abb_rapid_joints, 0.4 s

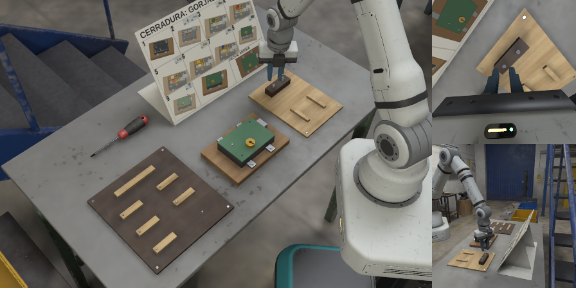R joints 55 36 113 -1 31 -151, 338 -400 69, -1 0 -100, -99 -11 1, 20. Torso joints 589. Base. Camera 415 720 1124, 6 -62 -78, -100 -9 0
MoveAbsJ [55.1,36.1,113.2,-0.6,30.8,-151.2], vmax, fine, tool0;
g_MoveTo 19.6;
Set_torso [588.9];
Set_base [0.0,0.0,0.0];

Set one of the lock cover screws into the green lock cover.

MoveAbsJ [55.1,38.2,113.0,-0.7,28.8,-151.1], vmax, fine, tool0;
